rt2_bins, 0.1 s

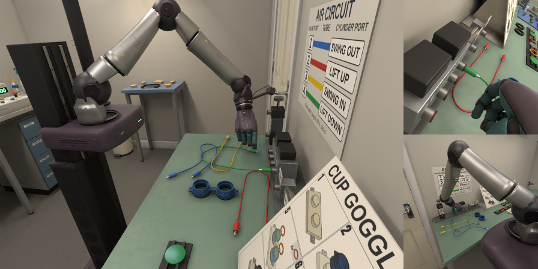R 595 98 69, 17 1 -99, 6 -100 0, 14, tips 17 26 106, 17 68 108, 6 44 74, -10 40 65, -22 39 57. Base. Camera 585 -603 454, -23 87 -43, 97 22 -7

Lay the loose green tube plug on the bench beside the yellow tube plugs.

0 126 138 121 129 123 130 217 128 128 128 128 128 128 128 128 128 128 128 128 128 128 128 128 128 128
